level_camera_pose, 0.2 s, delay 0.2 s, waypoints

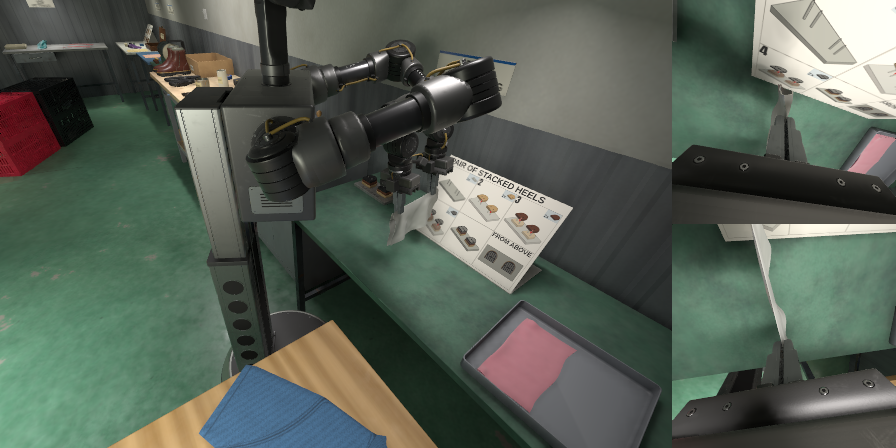R 208 524 808, 12 99 -6, 67 -12 -73, 2. L 340 525 929, 9 99 -10, 68 -14 -72, 2. Base. Camera 723, 2 59 81, 100 -3 0
R552631452512599494567488427002 L585631482509599490568486428002 B500500500

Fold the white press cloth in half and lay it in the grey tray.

R552631452512599494568487428005 L585631483510599490568486428004
